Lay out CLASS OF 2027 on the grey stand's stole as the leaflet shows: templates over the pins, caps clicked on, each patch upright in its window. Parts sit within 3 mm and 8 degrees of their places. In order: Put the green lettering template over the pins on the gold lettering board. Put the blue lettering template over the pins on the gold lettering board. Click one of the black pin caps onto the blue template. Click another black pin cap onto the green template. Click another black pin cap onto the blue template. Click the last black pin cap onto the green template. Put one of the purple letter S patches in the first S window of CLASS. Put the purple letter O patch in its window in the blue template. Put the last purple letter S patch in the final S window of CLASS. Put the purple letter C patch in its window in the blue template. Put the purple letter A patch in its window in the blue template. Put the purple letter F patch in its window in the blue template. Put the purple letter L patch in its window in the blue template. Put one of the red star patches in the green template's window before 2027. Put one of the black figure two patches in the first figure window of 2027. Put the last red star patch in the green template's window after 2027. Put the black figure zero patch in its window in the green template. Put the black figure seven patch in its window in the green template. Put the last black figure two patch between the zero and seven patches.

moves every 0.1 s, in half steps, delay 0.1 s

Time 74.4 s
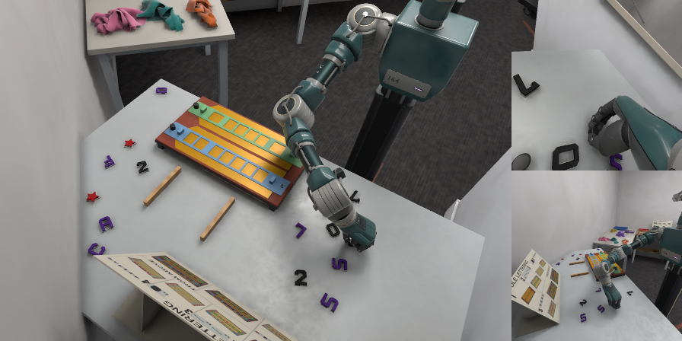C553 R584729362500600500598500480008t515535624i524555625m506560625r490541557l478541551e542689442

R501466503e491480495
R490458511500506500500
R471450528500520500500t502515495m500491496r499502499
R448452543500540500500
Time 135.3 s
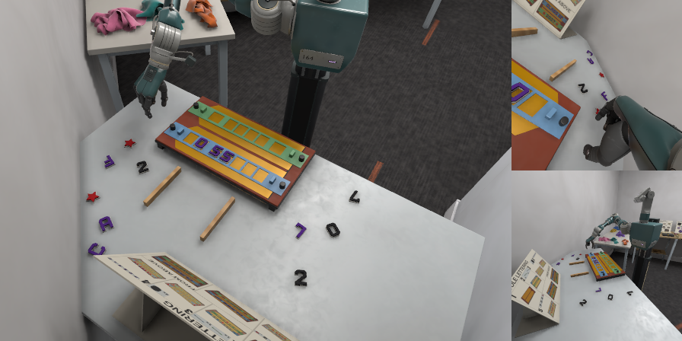C553 R433710462500600501448500414032t515514624i515579625m506543574r490540566l479539559e455632560

B490471500
B491476500
B494482500
B496489500
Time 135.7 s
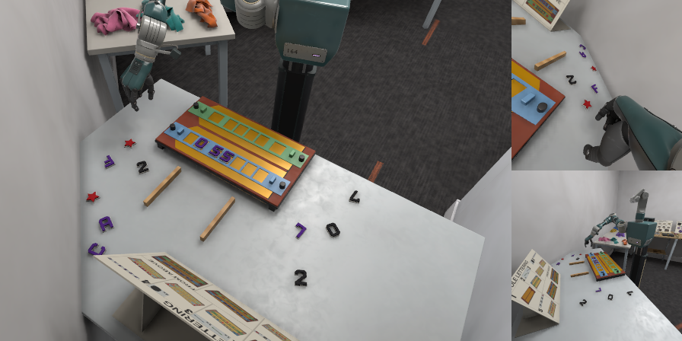C553 R422709469500600501448500415032t515514624i515579625m506543574r490540566l479539559e443632567

hold
hold
hold
hold
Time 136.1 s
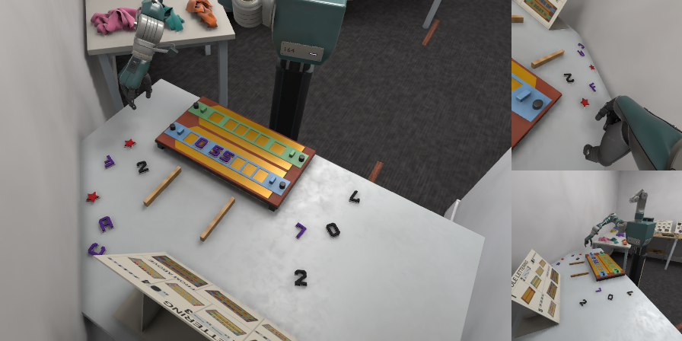C553 R421709469500600501448500414032t515514624i515579625m506543574r490540566l479539559e441632568

hold
hold
hold
hold
R501500483
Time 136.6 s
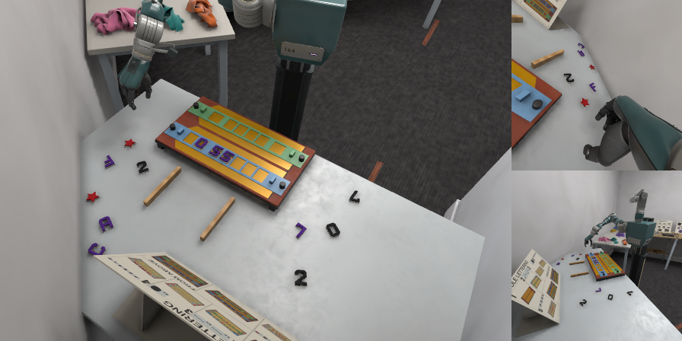C553 R421710470500600501448501415032t515514624i515579625m506543574r490540566l479539559e441632568

R500500462
R499502435
R498504413500502500500
R497504399497508497500
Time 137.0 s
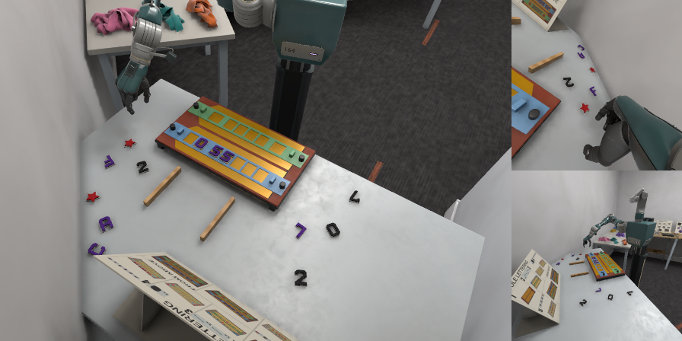C553 R420710460500600501448501415032t515514624i515579625m506543574r490540566l479539559e433637557

R496504394495518493500
R496504394490532490500
R495504395487542487500
R495502398484548485500
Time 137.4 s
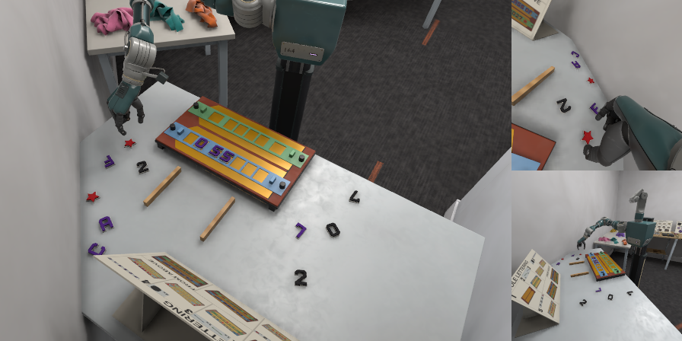C553 R419711440505600497437501422032t515514624i515579625m506543574r490540566l479539559e425644542

R495502398481548485500
R495502398480548489500
R498504398479550491500
R500504399478550492500e505532396
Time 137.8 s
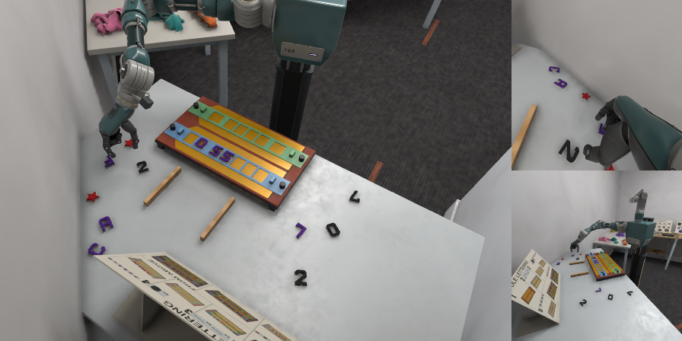C553 R417712414512597479412501453032t515514624i515579625m506543574r490540566l479539559e421655515

R500504399477548494500
R498502398477548497500
R500504399477548497500
R500504399477550499500
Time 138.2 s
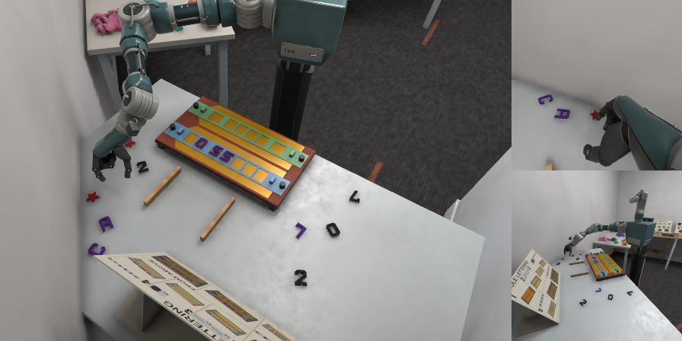C553 R417713394507592462402500483032t515514624i515579625m506543574r490540566l479539559e424660498

R500506399477550502500e555532382
R501506398476548504500e567526379
R502506399477546507500e583524379
R500522412482538506500e590524393
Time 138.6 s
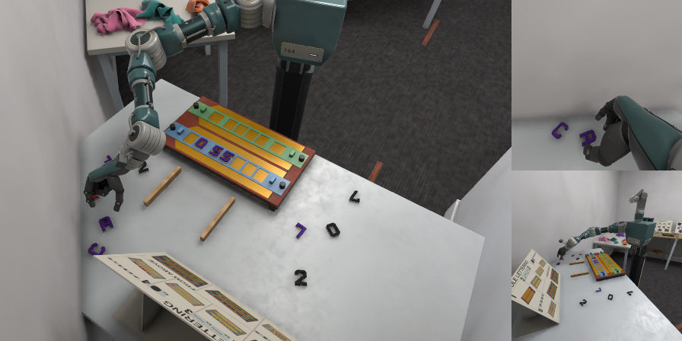C553 R415715368488584446403501523032t515514624i515579625m506543574r490540566l479539559e439668467

R499540432488526506500e588522411
R496544463
R496538492497504503500
R495522506
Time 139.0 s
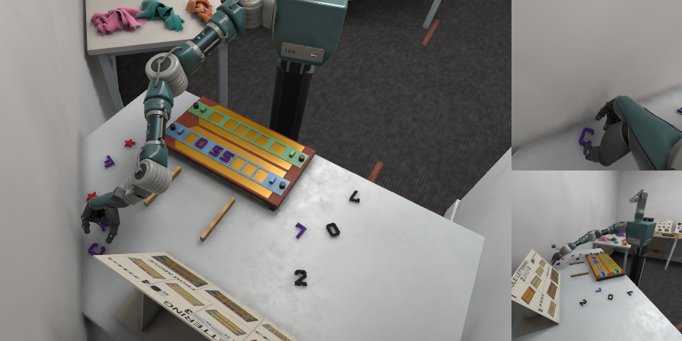C553 R414722355477579443407500538032t515514624i515579625m506543574r490540566l479539559e452672455

hold
hold
R504500501
hold
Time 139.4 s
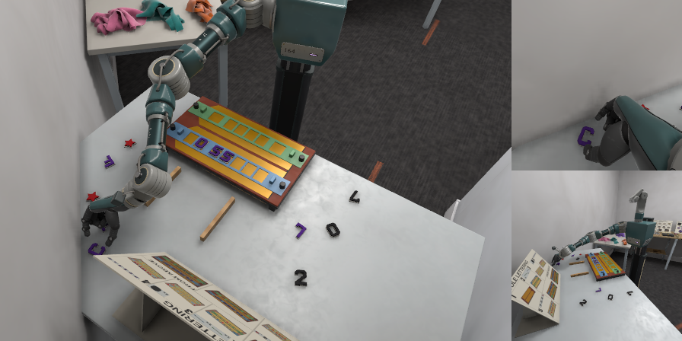C553 R414724355476579443408500538032t515514624i515579625m506543574r490540566l479539559e452672455

hold
R500502497
R498508490
R497512485
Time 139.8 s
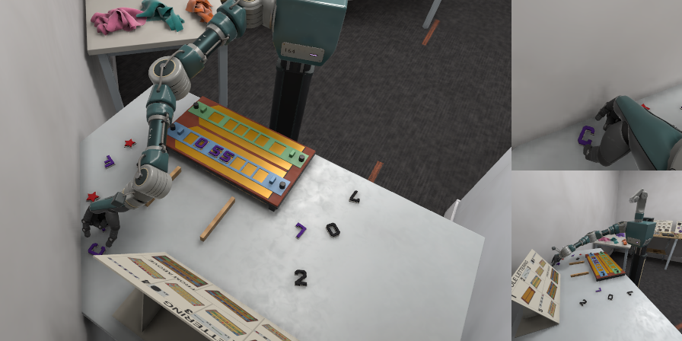C553 R414725355476579443408500538032t515514624i515579625m506543574r490540566l479539559e453673454

R499512486
R501514493
R502516501
R503514505
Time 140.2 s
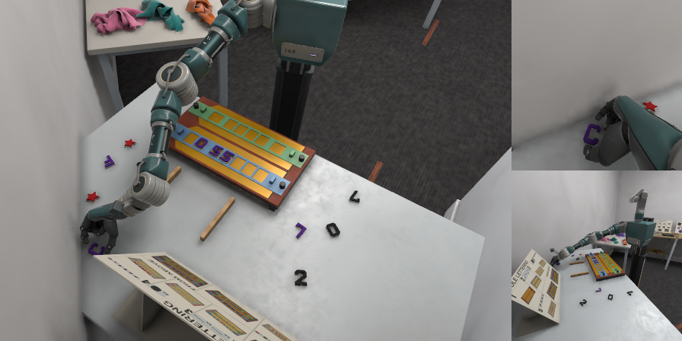C553 R413728351476579443408500538032t515514624i515579625m506543574r490540566l479539559e458674450

R502508504
R503504503
hold
hold
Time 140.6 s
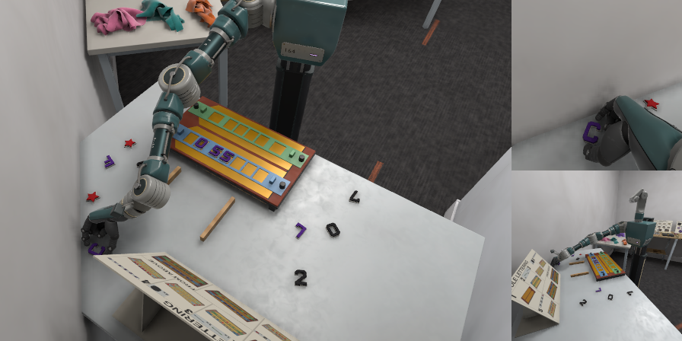C553 R413731351476579443408500538032t515514624i515579625m506543574r490540566l479539559e459675450

Rt499503500i500497500
Rt499508500i500491500
Rt499502500i500498500
Rt500507499i501494499m500500498r500500498l500500499
Rt500507499i501494499m500500497r500500497l500500497
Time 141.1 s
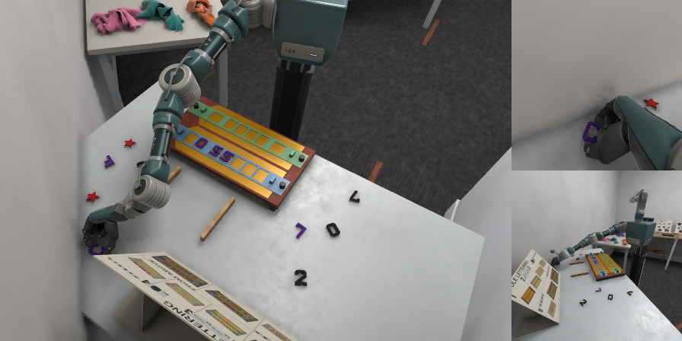C553 R413731351476579443408500538025t516518624i515575626m506543574r490540566l479539559e460675450

Rm500500497r500500497
R502498504500500500500m500500497r500500497l500500498
Rm500500497r500500497l500501498
R502498504500498500500t499506499m500500497
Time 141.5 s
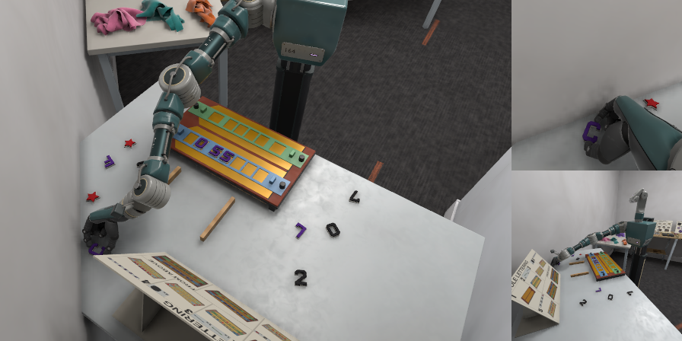C553 R413731351477579443407500538023t516520624i516573625m506543570r490540562l479540556e459675450

R511498506500492500500m500500497r500501498l500501498
R520498511500486500500t499504500i500497500
R534498515500474500500m500501500l501500500
R545498518500462500500r500501500
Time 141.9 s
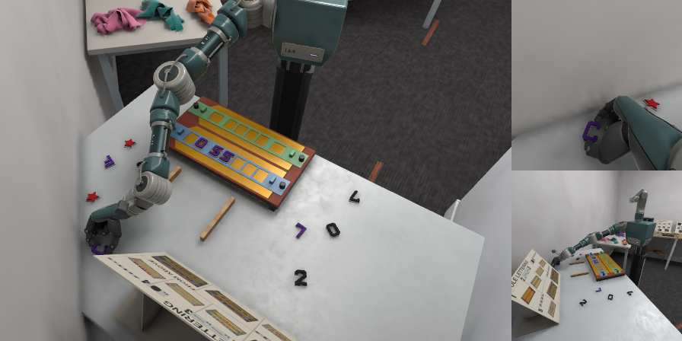C553 R417731353483579441404500528023t516520624i515574626m506544567r490541560l479541554e452676456

R552498522500456500500i500495499m500500501e440498557
R555498521500454500500t499505499i500493499e449492554
R556500520500454500500t499506499
R550500518500458500500m500500499
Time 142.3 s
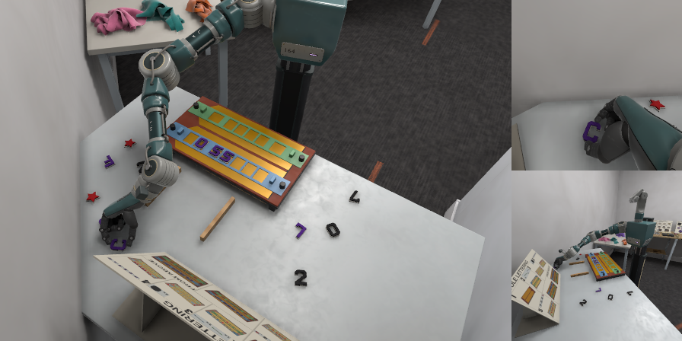C553 R428731357503579439400500495023t516521624i515573625m506544568r490542560l479541554e441675468

R538500513500468500500
R526500509500478500500r500500499l500500499
R516500505500488500500
hold
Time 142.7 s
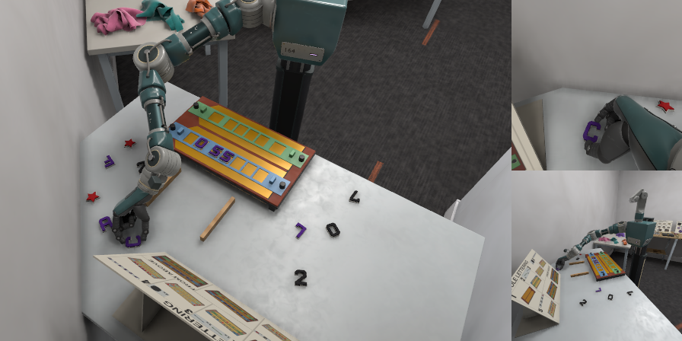C553 R434730359513579440402500479023t516521624i515574625m507544567r490542559l479541554e437674473

hold
R502500501
Rt499504499i500495499
Rt500501500i500498500
Rt500499500i500501500
Rt500499500i500502500
Rt500498500i500502500
Rt500498500i500503500
Rt500495500i500505500m500500501r500500501l500500501
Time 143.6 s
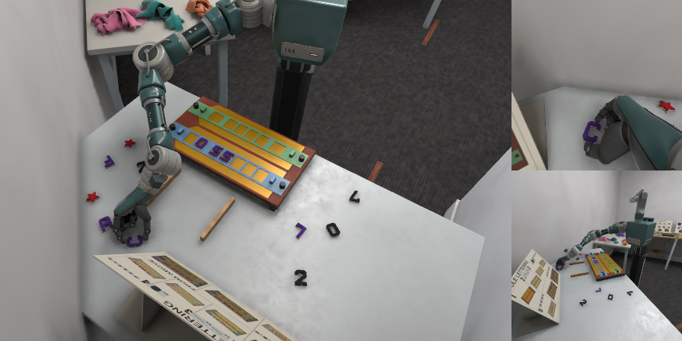C553 R435731359514579440403500477026t516519624i515575625m507544567r490542559l479541553e437674473

Rt499494500i500506500m500500504r500498503l500500503
Rt498495500i500505500m500500506r500498503
Rt498496500r500498503l500500503
Ri500502500m500500503r500500502
